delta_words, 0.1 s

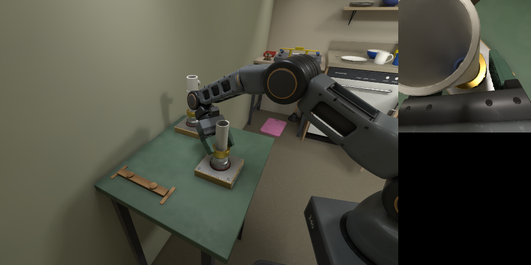R 67 405 525, 37 63 -69, -89 1 -46, 70. Camera 513, -1 55 84, 100 1 0

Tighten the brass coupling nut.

R right 0 tipaway 0 close 14
